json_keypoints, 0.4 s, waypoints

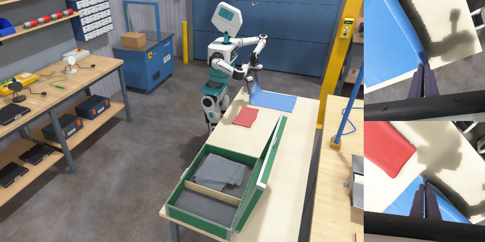R 352 -108 115, 23 0 -97, -57 81 -14, 4. L 354 140 115, 23 0 -97, -93 31 -22, 4. Base. Camera 842 -2290 1319, -40 72 -57, 89 46 -4
{"right": {"points": [324.4, -108.0, 231.7, 359.0, -117.7, 116.6, 345.3, -98.3, 113.3]}, "left": {"points": [326.1, 139.9, 231.8, 342.6, 143.2, 112.4, 364.4, 135.9, 117.5]}, "base": [0.0, 0.0, 0.000]}

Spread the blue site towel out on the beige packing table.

{"right": {"points": [294.5, -107.5, 204.8, 325.9, -115.2, 88.8, 314.1, -99.3, 86.3]}, "left": {"points": [296.6, 140.2, 204.2, 312.5, 143.8, 84.9, 331.1, 137.6, 88.9]}}
